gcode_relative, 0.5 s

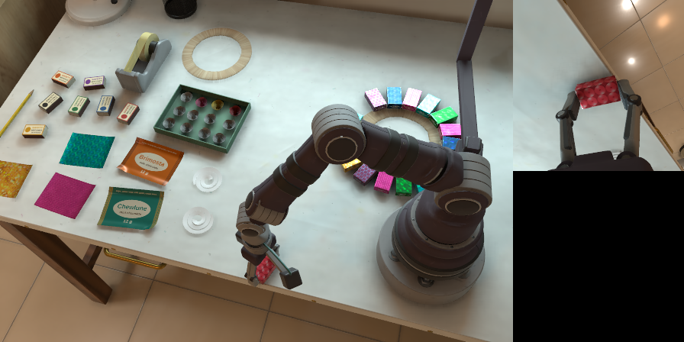R 265 94 17, 0 0 -100, 36 93 0, 47. Camera 109 381 851, 23 -48 -85, -95 -28 -10

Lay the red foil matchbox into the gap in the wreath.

G91 G1 X-1.8 Y-7.7 Z19.1 A0.0 B0.0 C1.0 S40.6
